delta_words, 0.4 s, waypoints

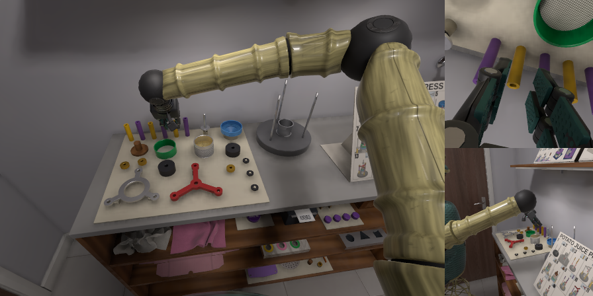R -187 418 626, -8 82 56, -99 0 -13, 30. Base. Head -3 41. Camera 526, 0 66 75, 100 0 0

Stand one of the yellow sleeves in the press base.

R left 1 down 41 away 24 tipaway 0 B500500500
